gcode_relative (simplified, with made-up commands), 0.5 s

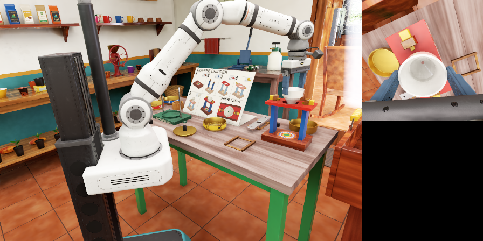R 696 37 237, 0 0 -100, -95 -32 0, 81. Base. Camera 127 -784 477, 11 93 -36, 99 -15 -6

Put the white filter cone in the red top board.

G91 G1 X-0.1 Y3.3 Z-11.7 A0.0 B0.0 C0.0 S77.4
